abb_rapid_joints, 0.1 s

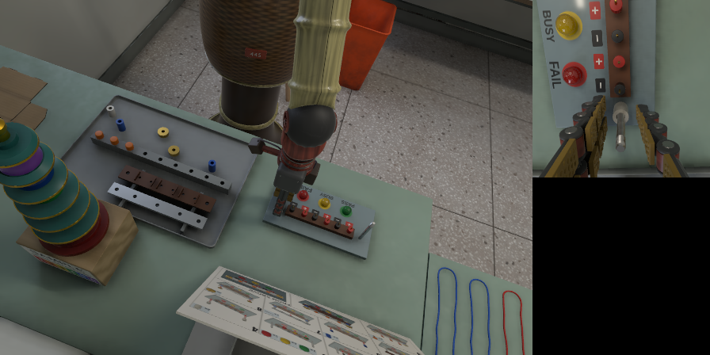R joints -9 38 37 75 0 30 -66, 636 100 49, -1 0 -100, 97 -26 -1, 34. Torso joints 340. Base. Camera 1016 -1 743, -53 8 -84, -6 99 13
MoveAbsJ [-9.2,38.0,36.7,74.8,0.3,30.5,-65.9], vmax, fine, tool0;
g_MoveTo 34.5;
Set_torso [339.8];
Set_base [0.0,0.0,0.0];

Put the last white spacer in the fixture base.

MoveAbsJ [-9.1,36.7,36.5,75.5,0.3,31.3,-66.0], vmax, fine, tool0;
